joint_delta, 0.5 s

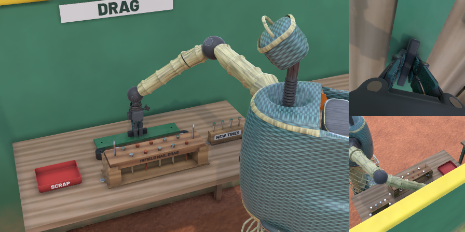R joints 106 46 37 77 -65 -54 -21, 831 -487 794, -1 0 -100, -63 78 1, 18. Torso joints 669. Camera 27 1431 2116, 25 -82 -51, -96 -29 0

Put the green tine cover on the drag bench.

R496498500498502503499526
